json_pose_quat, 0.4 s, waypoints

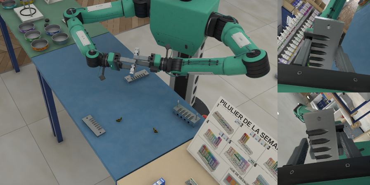R 483 -67 226, -29 96 -1, -46 -15 -88, 66. L 457 -66 238, 30 -95 1, -45 -15 -88, 48. Camera 1559 564 1187, -64 -36 -68, -50 87 1
{"right": {"position": [0.483, -0.067, 0.226], "rotation": [0.650, -0.706, 0.071, 0.274], "gripper": 0.066}, "left": {"position": [0.457, -0.066, 0.238], "rotation": [0.070, 0.274, -0.649, 0.706], "gripper": 0.048}}

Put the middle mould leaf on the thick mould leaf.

{"right": {"position": [0.531, -0.119, 0.229]}, "left": {"position": [0.473, 0.005, 0.208], "rotation": [0.089, 0.367, -0.746, 0.548], "gripper": 0.035}}
